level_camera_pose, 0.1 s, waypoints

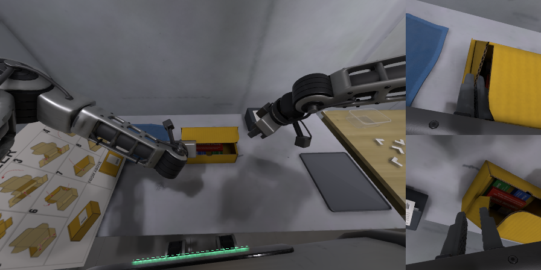R 177 351 304, -20 93 31, -75 6 -66, 19. L -79 424 315, -1 64 76, 100 0 2, 2. Base. Head -5 50. Camera 544, 0 77 64, 100 0 0
R544588326480593531425506434019 L480606329499564576600500502002 B500500500 E500500

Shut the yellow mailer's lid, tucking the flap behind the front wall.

R539580328480597515443501418042 L480607329499566575600500502000 B501500500 E500499
